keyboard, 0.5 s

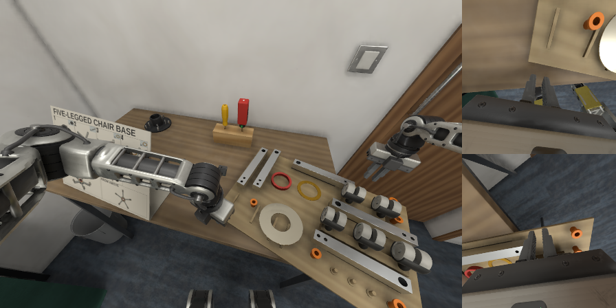R 510 458 330, -4 100 -6, 85 0 -52, 14. L -46 467 185, 4 100 6, 84 0 -54, 14. Base. Head 0 46. Camera 528, 0 72 69, 100 0 0

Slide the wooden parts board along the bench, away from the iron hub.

R> d1 f6 w4 e1
